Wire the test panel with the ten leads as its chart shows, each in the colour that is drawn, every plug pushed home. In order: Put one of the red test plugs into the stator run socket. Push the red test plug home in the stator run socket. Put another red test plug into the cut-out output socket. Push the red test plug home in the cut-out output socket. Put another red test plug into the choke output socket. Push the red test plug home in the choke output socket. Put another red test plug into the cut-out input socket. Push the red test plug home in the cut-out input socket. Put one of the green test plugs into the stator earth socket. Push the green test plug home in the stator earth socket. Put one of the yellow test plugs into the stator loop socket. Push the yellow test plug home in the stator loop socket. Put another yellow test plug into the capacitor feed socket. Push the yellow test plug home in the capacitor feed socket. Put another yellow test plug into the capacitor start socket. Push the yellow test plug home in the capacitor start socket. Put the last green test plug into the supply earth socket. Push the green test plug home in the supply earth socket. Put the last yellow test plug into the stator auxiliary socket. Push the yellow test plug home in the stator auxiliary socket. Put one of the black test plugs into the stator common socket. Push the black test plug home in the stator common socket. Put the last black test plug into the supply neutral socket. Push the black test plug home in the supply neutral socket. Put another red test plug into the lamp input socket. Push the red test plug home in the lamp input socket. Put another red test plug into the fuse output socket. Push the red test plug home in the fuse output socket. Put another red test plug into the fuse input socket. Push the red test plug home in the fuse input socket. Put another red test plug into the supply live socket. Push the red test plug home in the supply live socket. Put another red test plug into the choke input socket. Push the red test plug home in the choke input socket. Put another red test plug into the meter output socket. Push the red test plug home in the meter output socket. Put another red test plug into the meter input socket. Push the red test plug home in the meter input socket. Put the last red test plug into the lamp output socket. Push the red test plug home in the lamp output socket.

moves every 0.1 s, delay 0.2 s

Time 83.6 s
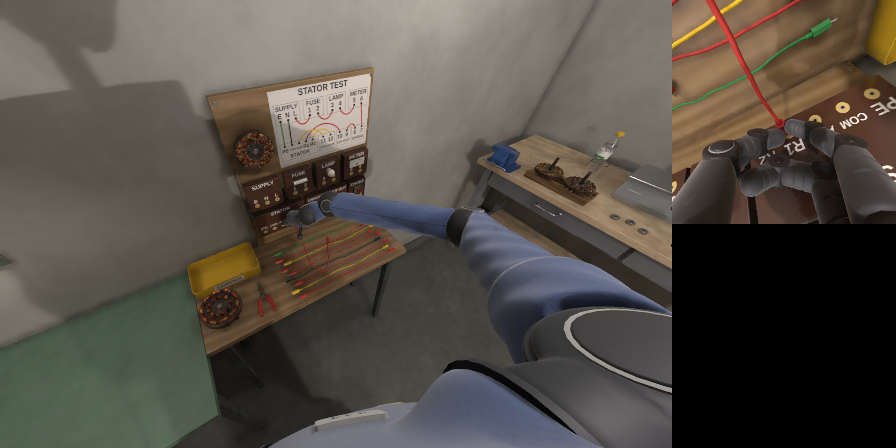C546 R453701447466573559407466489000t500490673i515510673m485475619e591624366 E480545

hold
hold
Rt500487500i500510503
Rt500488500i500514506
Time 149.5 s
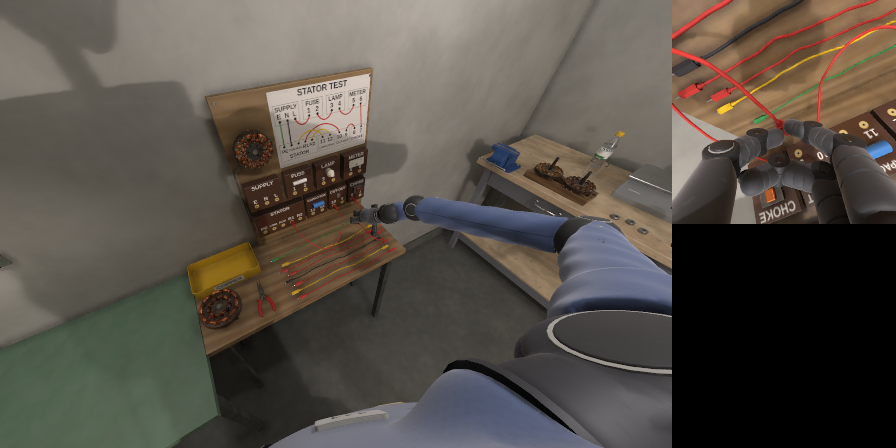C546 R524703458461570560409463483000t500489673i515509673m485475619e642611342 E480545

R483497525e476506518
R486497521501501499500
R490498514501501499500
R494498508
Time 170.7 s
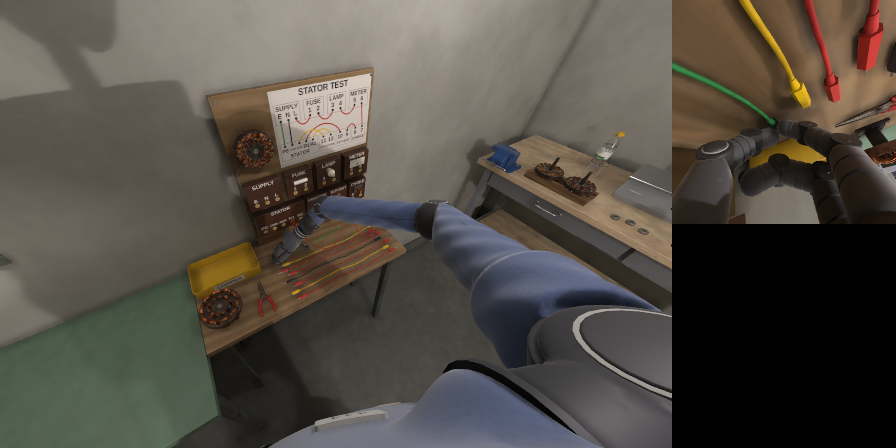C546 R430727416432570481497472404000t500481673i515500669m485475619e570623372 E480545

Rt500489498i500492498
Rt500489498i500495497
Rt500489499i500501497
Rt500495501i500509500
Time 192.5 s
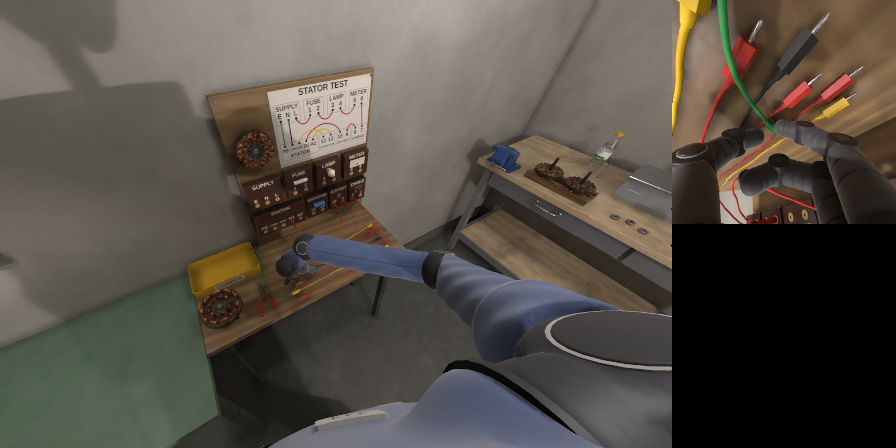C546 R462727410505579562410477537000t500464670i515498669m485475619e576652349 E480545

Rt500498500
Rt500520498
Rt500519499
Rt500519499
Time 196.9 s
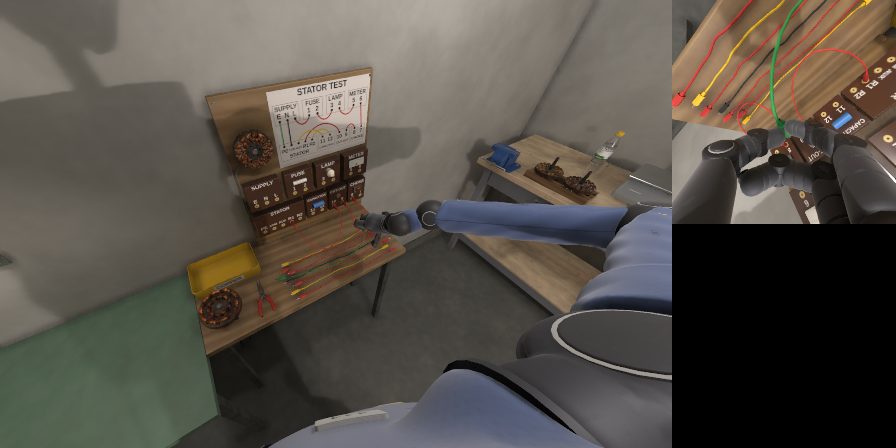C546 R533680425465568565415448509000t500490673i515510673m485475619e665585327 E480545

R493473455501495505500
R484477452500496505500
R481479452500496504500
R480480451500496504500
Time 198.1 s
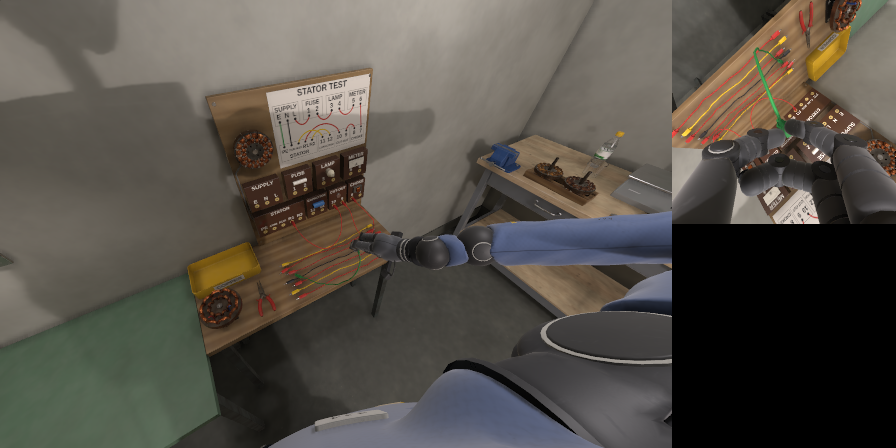C546 R517654374443560557425434495000t500490673i515510673m485475619e675574316 E480545

R456532510498497501500
R457531509498497501500
R457530508497497501500
R456530509497497500500
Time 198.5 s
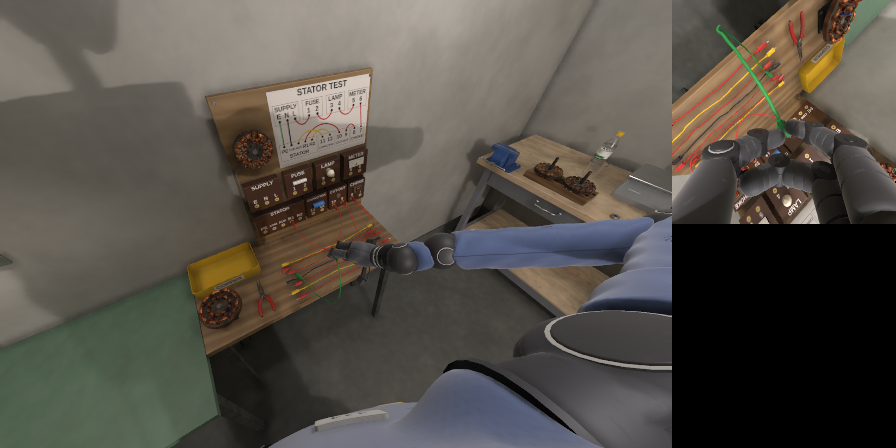C546 R497668376439560552427432494000t500490673i515510673m485475619e659598330 E480545

R456530510497497499500
R456530510497498498500
R456530510497498497500e457527525
R456530509496498496500
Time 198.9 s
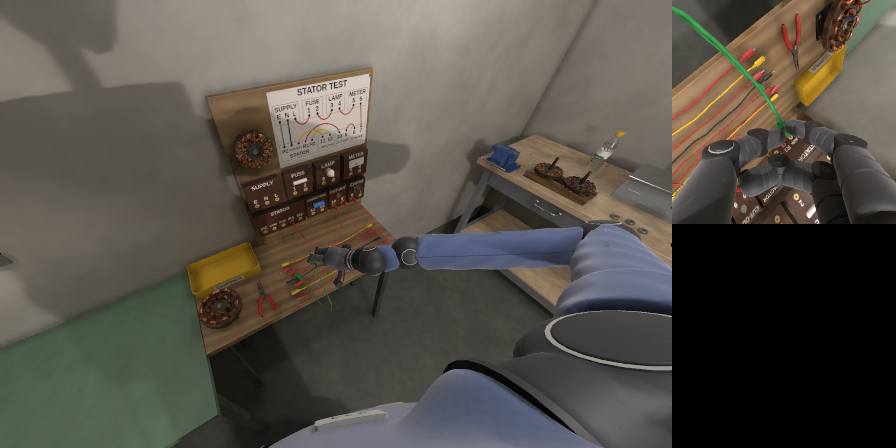C546 R481680380437562547428431494000t500490673i515510673m485475619e647610338 E480545

R457529510496498496500
R458527513497499496500
R460523517497499497500
R464517522497499498500
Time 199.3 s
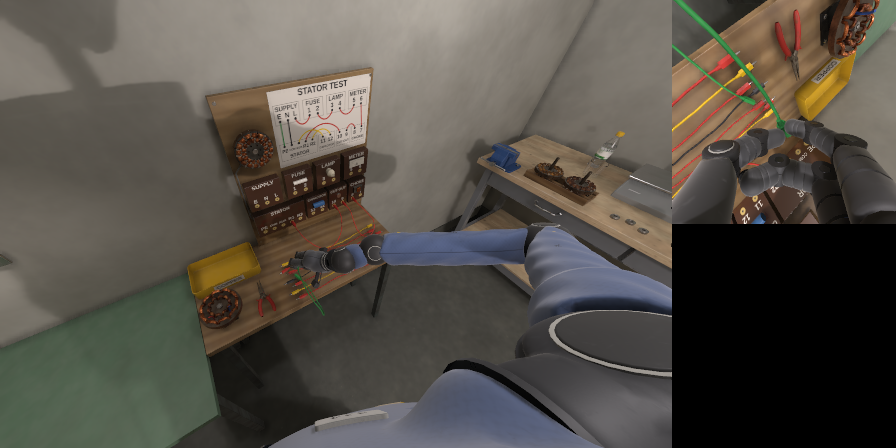C546 R463694385438567542425434495000t500490673i515510673m485475619e628622347 E480545

R469511527498499498500e465505518
R474506529e469500517
R477501531
R480499531
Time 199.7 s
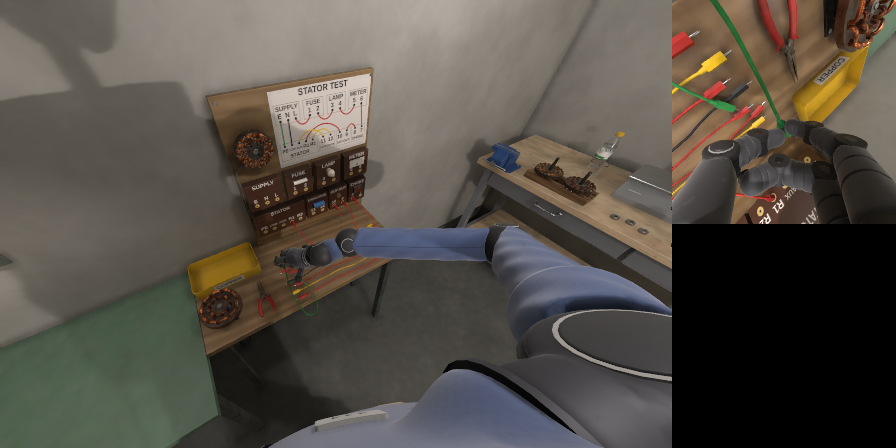C546 R448702394440570538423436496000t500490673i515510673m485475619e611628355 E480545

R481498530
R482499530500500499500
R481498530e476496513
R484497526
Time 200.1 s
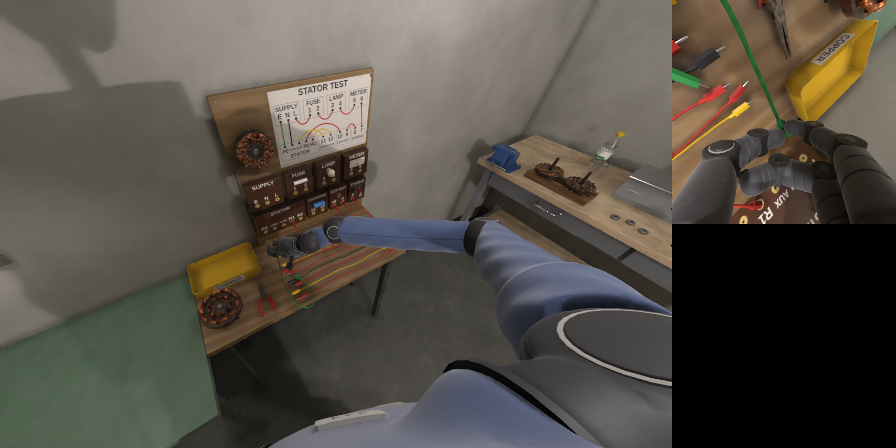C546 R439703408440571538423437496000t500490673i515510673m485475619e600628360 E480545

R487498520
R491498515
R494498508
R497498502
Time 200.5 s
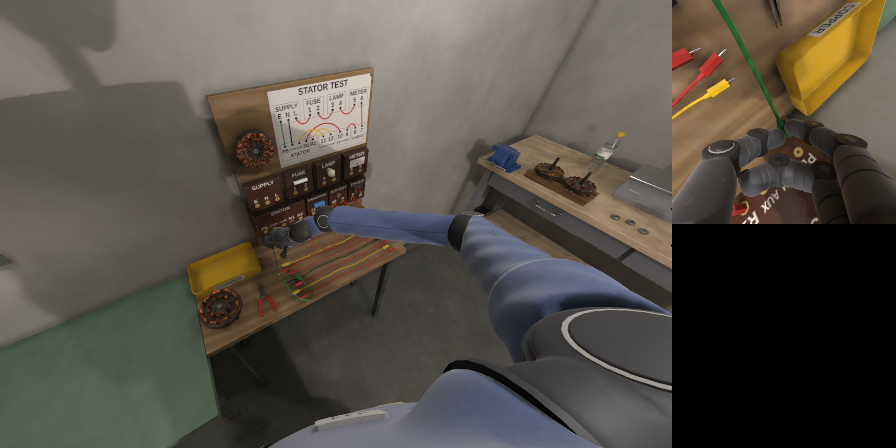C546 R432703420441571538422437496000t500490673i515510673m485475619e591627364 E480545

hold
hold
hold
hold
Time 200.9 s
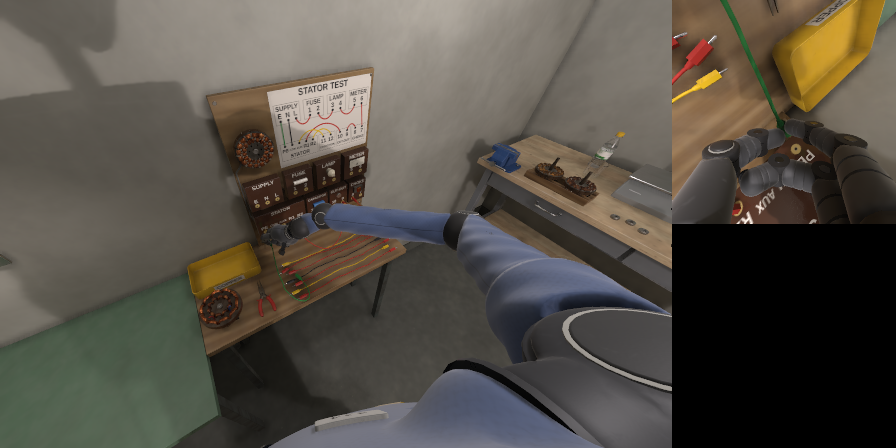C546 R431703422441571538422437496000t500490673i515510673m485475619e590627365 E480545

hold
hold
R500499499
hold
R500499499
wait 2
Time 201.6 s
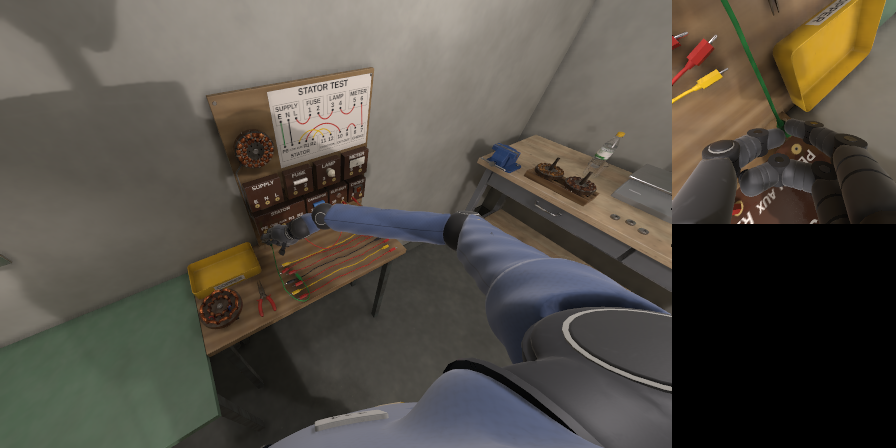C546 R431703422441571538422437496000t500490673i515510673m485475619e590627365 E480545

R497495507499500500500
R495492515
R494492516
R493495512
R494496509
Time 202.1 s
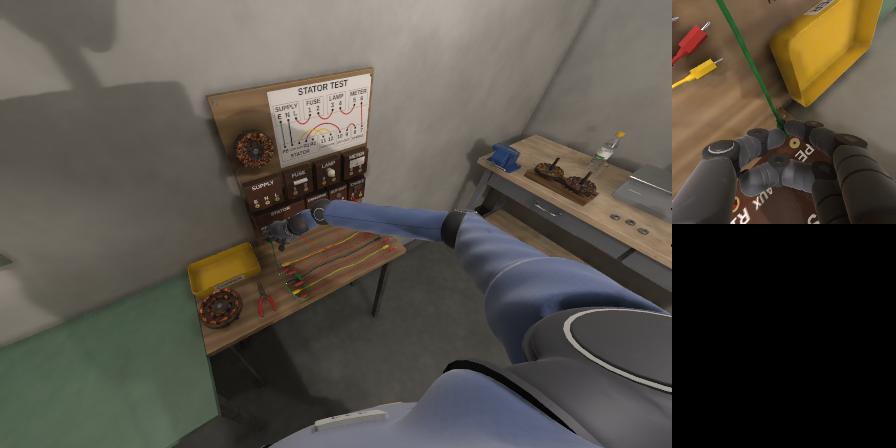C546 R430702427441571537422437497000t500490673i515510673m485475619e587626366 E480545

R495497507e493496504
R496498506
R496498505
hold
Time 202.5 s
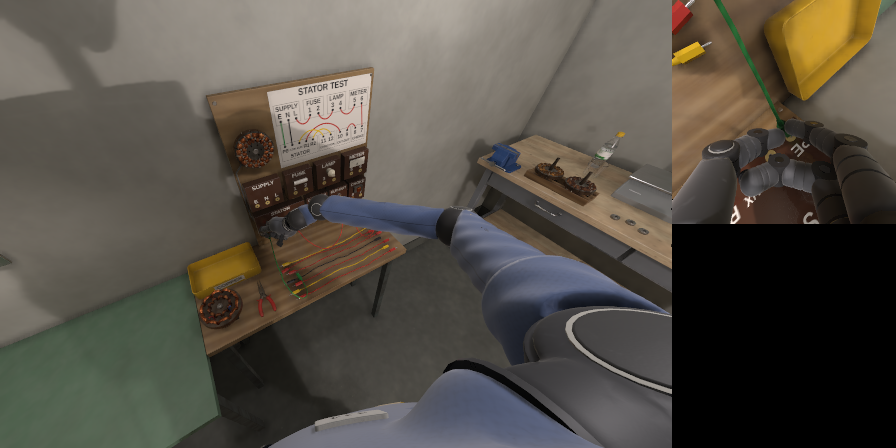C546 R428701430440571537422437497000t500490673i515510673m485475619e585625367 E480545

hold
hold
hold
hold
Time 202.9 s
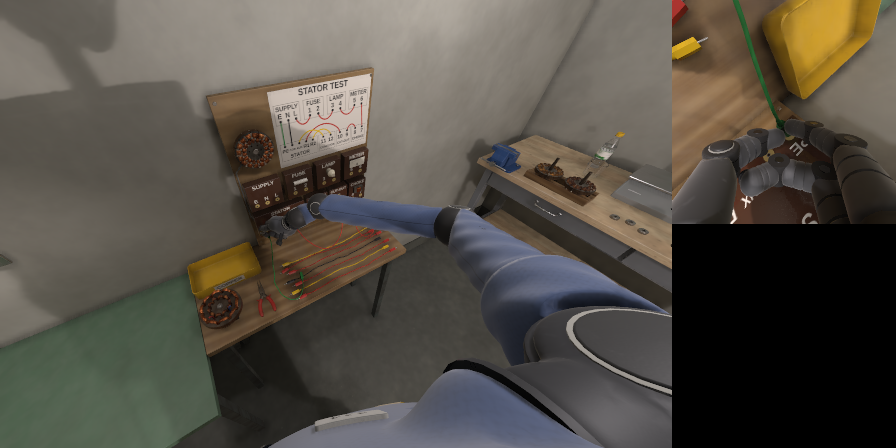C546 R427701431441572537422437497000t500490673i515510673m485475619e584625368 E480545

R499498500
hold
hold
hold
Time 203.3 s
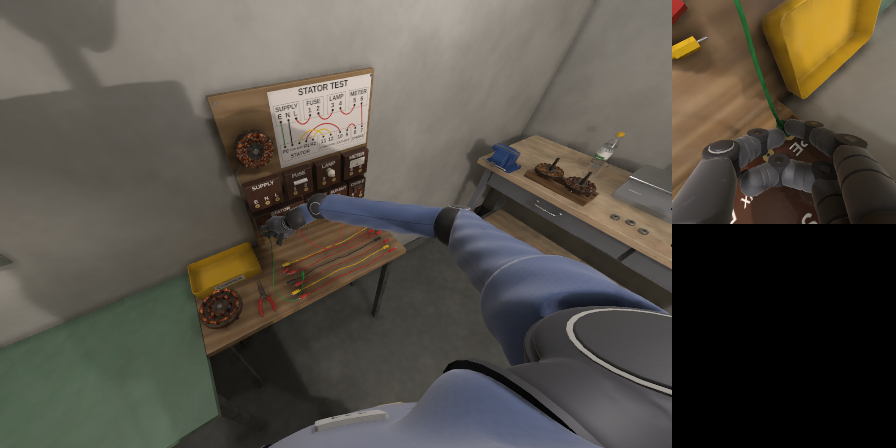C546 R427701431441572537422437497000t500490673i515510673m485475619e583625368 E480545

Rt500487500i500507501
Rt500488499i500513504
Rt500488500i500515506
Rt500488499i500505504
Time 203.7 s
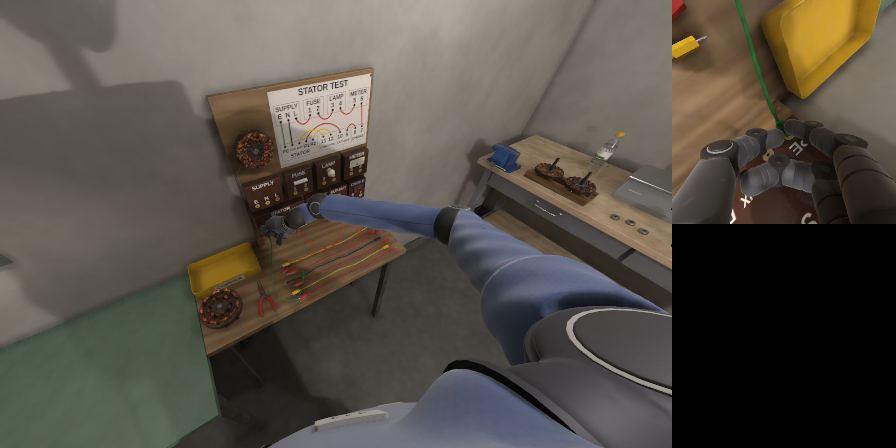C546 R427701431441571537422437497000t500486672i515510673m485475619e583625368 E480545

Rt500493498i500497502
Rt500498497i500493500
Rt500503498
hold
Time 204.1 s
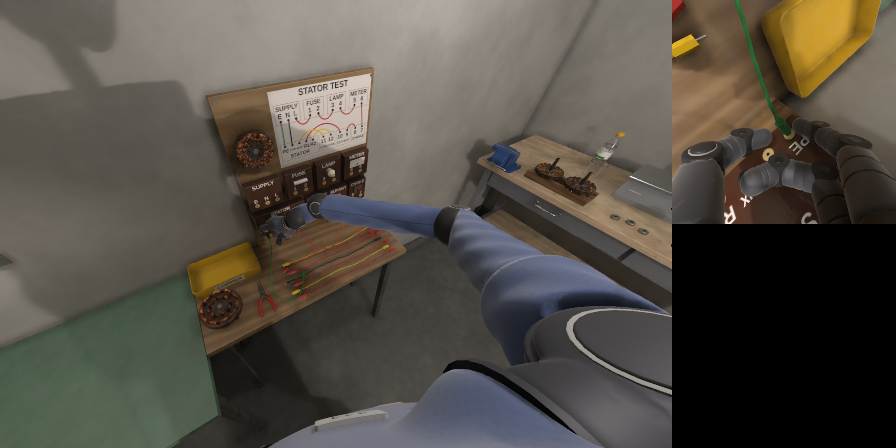C546 R427701431441571537422437497002t500473671i515519678m485475619e584625368 E480545

hold
Ri500499500
hold
hold
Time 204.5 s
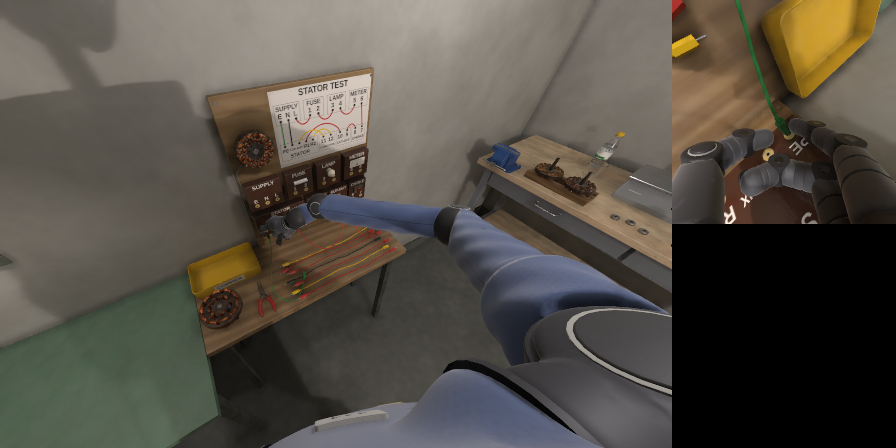C546 R427701431441571537422437497000t500476669i515515678m485475619e584625368 E480545

R501498496502501501500
R502498493503503502500
R503500489504505502500
R501502489505506503500
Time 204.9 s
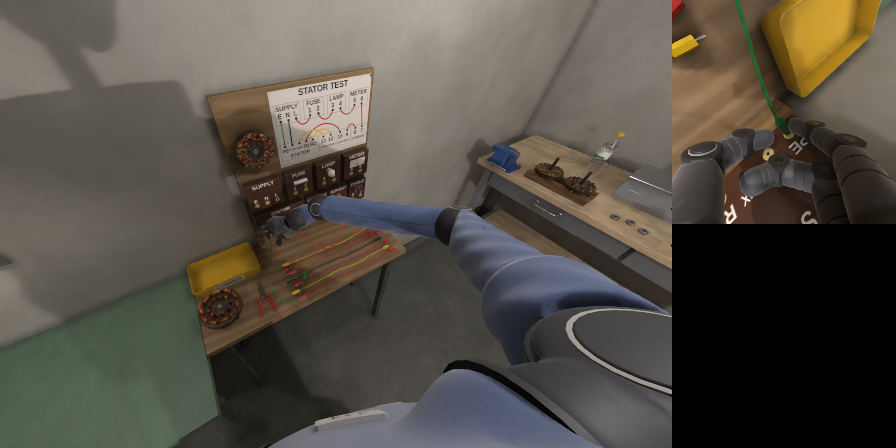C546 R428701431440570539423436497000t500476669i515515678m485475619e584625367 E480545

R499505491504505502500
R498507493503504502500
hold
R499501498
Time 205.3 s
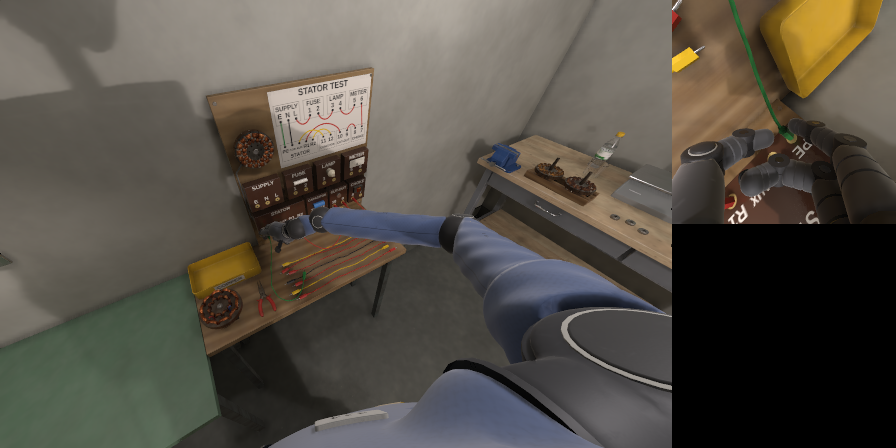C546 R428702428441566546425434499000t500476669i515515678m485475619e587629364 E480545

R499498499
hold
hold
hold
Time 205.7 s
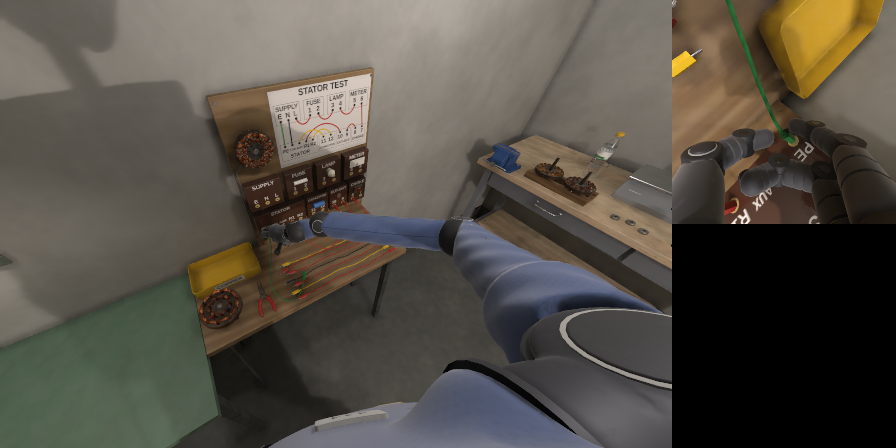C546 R428704427441565548425434499000t500476669i515515678m485475619e587631363 E480545

Rt500513499i500486493
hold
Ri500488494
Rt500505499i500493496
Rt500509495i500489493
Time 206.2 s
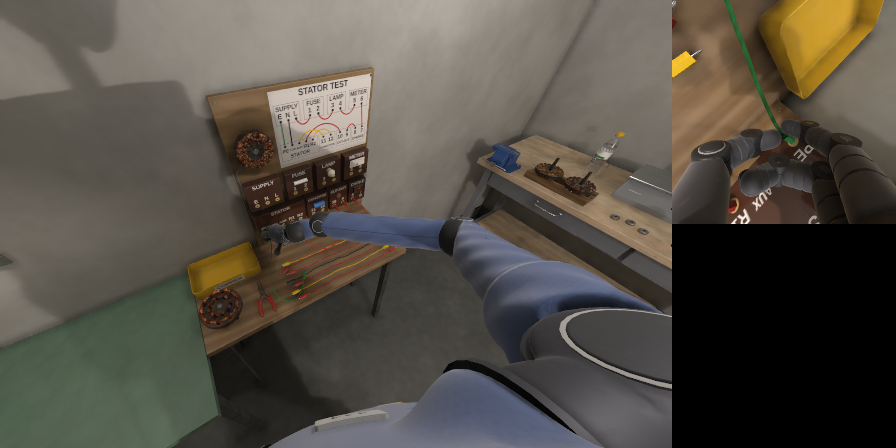C546 R428704427441565548425434499000t500486669i515505673m485475619e587631363 E480545

Rt500510495i500485491
Rt500510495i500483490
Rt500510494
Ri500483490
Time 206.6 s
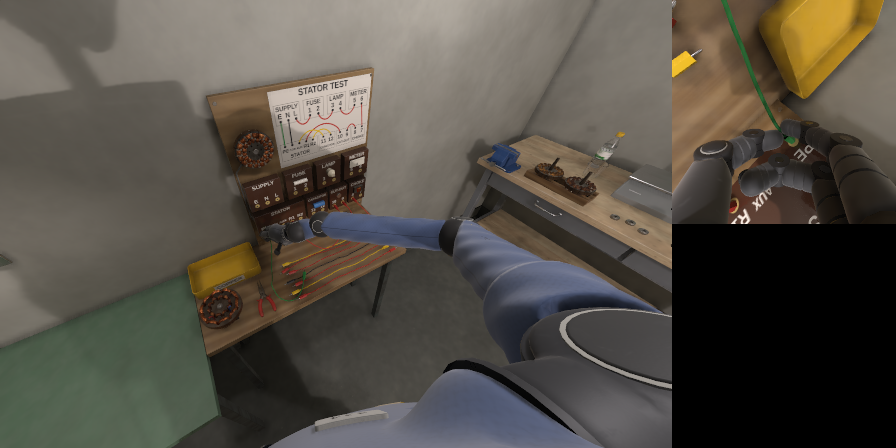C546 R428704427441565548425434499000t500488668i515504672m485475619e587631363 E480545

Rt500510494
hold
hold
R498498501500500499500
R496498503
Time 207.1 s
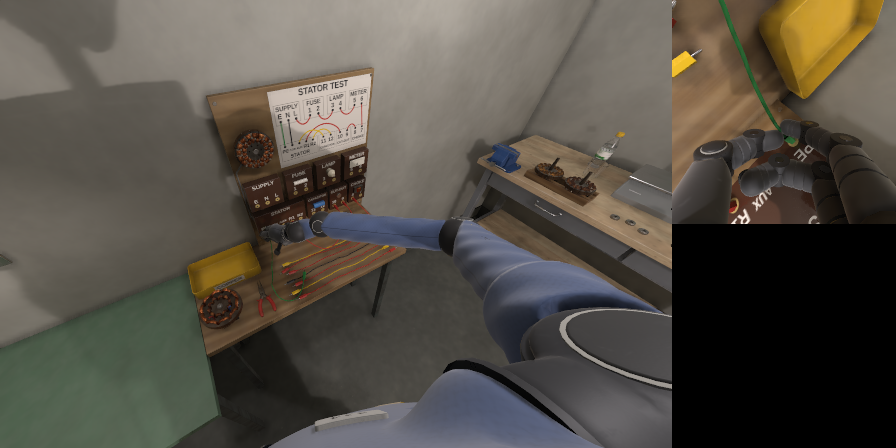C546 R428704427441565548425434499000t500488668i515504672m485475619e587631363 E480545

R495498505
R496498507
R496497508
R496496509t500504500i500494498
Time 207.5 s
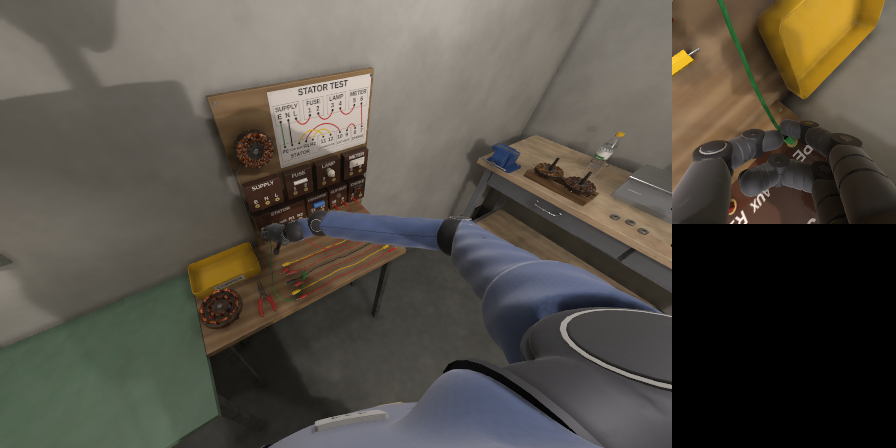C546 R427704428442566548425434499000t500488667i515504672m485475619e586631364 E480545

R495497508501501500500t500507499i500491498
R495499507t500510496i500488497
R496500505t500514493i500487496
R496500506t500516492i500486494
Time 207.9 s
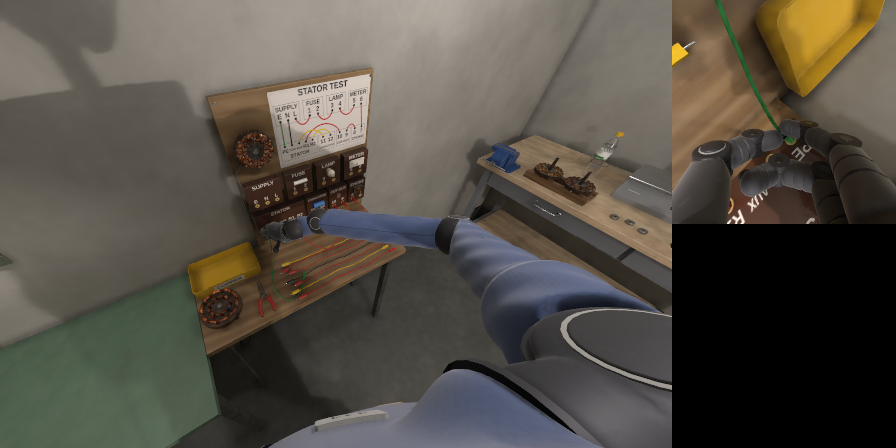C546 R426703430442566548425434499000t500487668i515503672m485475619e584631364 E480545

Rt500517491i500484492
R497498506
R498498505
R499498503e501497502
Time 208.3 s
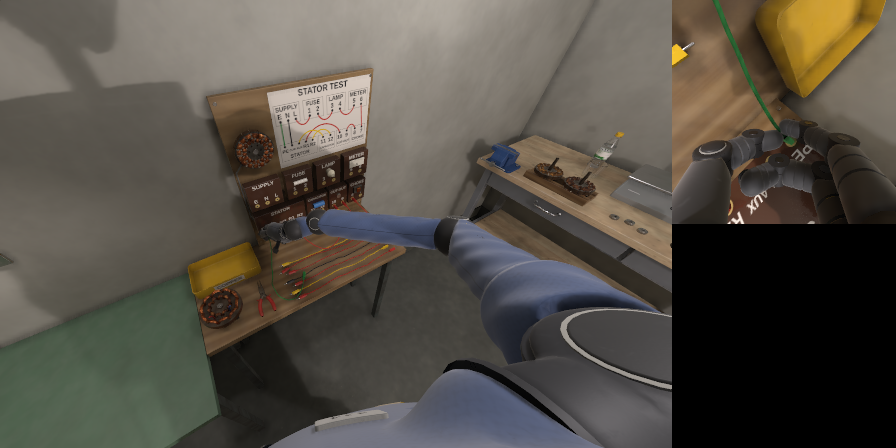C546 R426704430442566548424435499000t500488667i515503673m485475619e584631365 E480545

R499498501
R499498501
R499498501
hold
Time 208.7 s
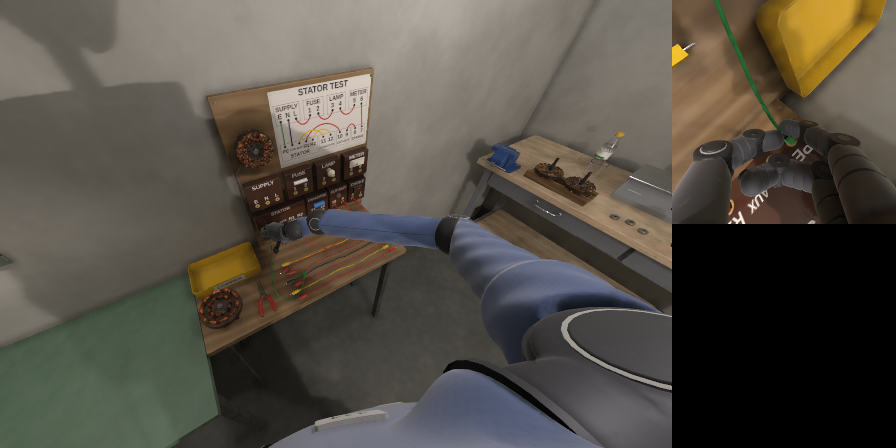C546 R426704429442566548424434499000t500488667i515503673m485475619e585630364 E480545

hold
Rt500484502i500507505
Rt500486502i500509506
Rt500488500i500511506
Rt500486500i500513506
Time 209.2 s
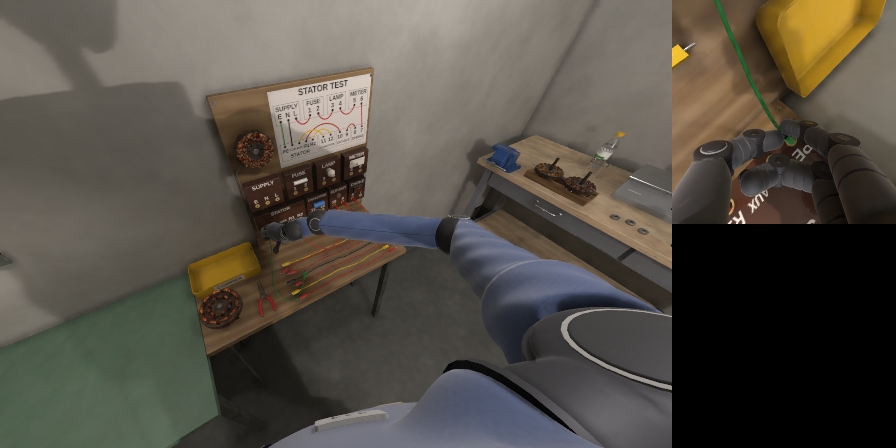C546 R426703429442566548425434499000t500487667i515504674m485475619e585630364 E480545

Rt500490501i500508503
Rt500494502i500498499
Rt500500501i500492496
hold
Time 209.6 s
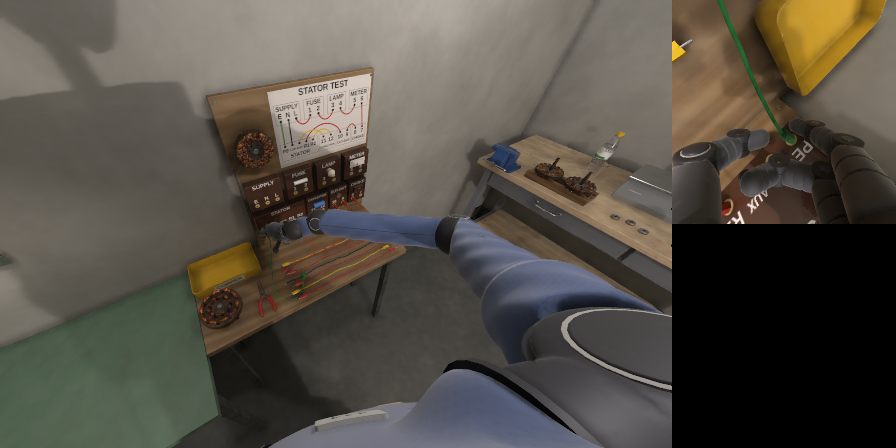C546 R426704430442566548425434499005t500468668i515517681m485475619e585630364 E480545

Rt500501500i500495498
Ri500495498
Ri500493497
Ri500491496
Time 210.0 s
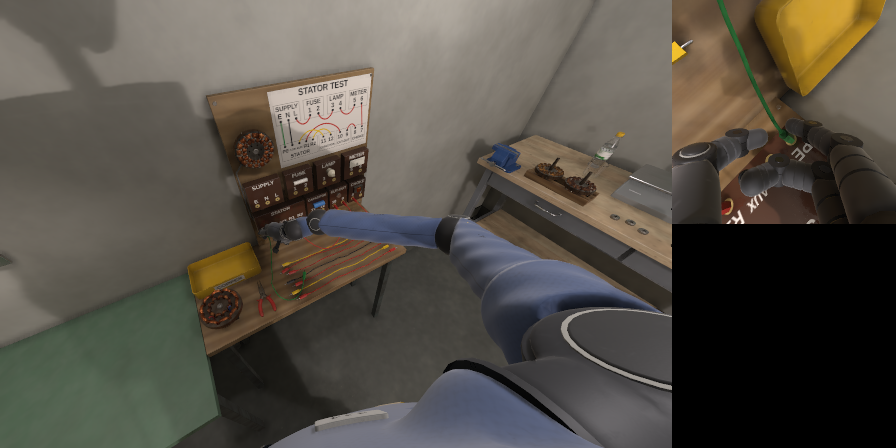C546 R426703430442566548425434499002t500468670i515511678m485475619e585630364 E480545

Ri500491496
Ri500491496
R501498498i500493497
R506491495i500496498
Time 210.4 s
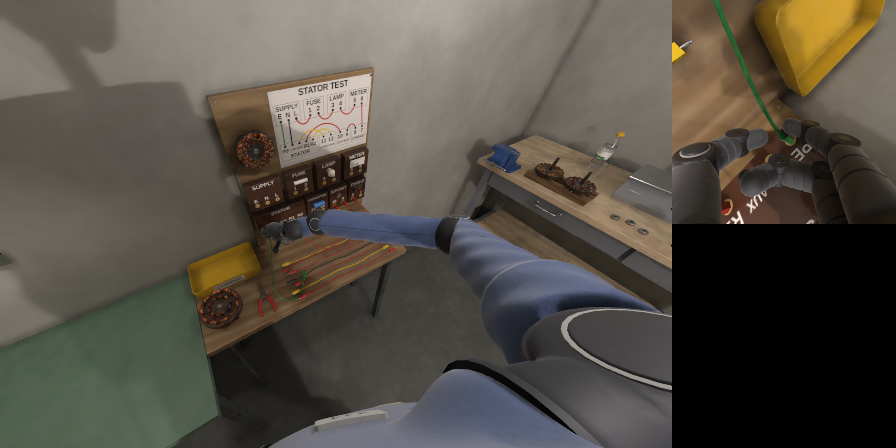C546 R426703430442566548425434499000t500468670i515507676m485475619e585630364 E480545

R512485491501498500500i500500501
R515484487502493498500i500506502
R515487484502488497500i500506502
R513491483503484496500i500504501
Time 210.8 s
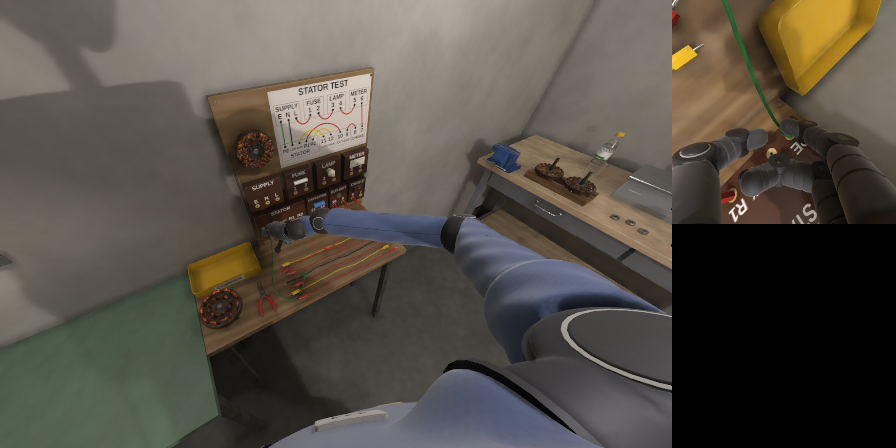C546 R430700427441566548424435497000t500468670i515504675m485475619e588629364 E480545

R512495482504482496500
R511496483504481496500e516481505
R510497484504481496500i500499500
R510498486504482496500
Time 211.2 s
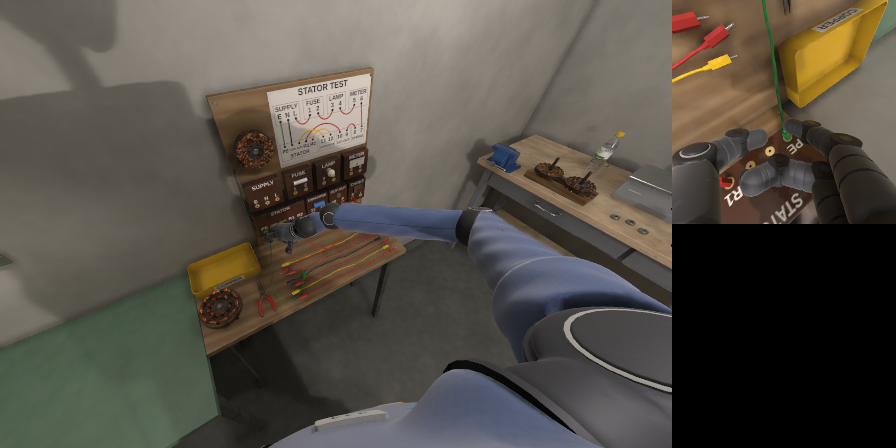C546 R435697419435567536424440474001t500468670i515509677m485475619e598621365 E480545

R509501487504482496500
R508502490504481497500
R507505491504481497500
R506506493505481498500
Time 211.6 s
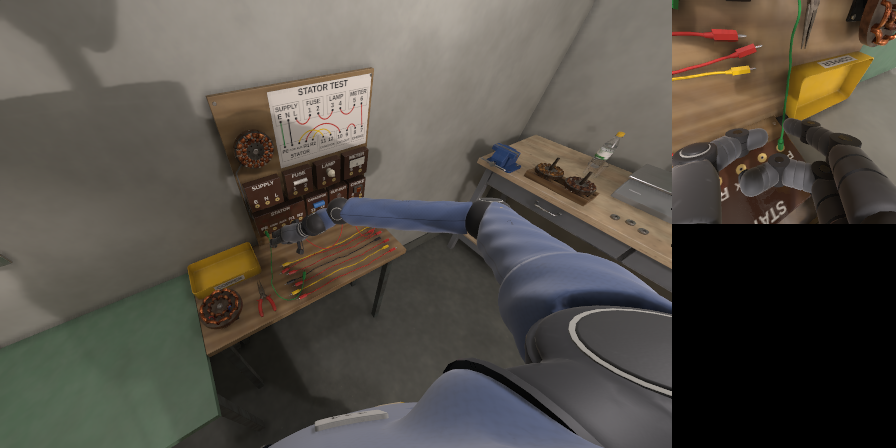C546 R439697414431568522431446451001t500468670i515508677m485475619e602616367 E480545

R505507495505482498500
R505509496505482498500e496490507
R505510497506482498500e494489508
R504510497506482498500
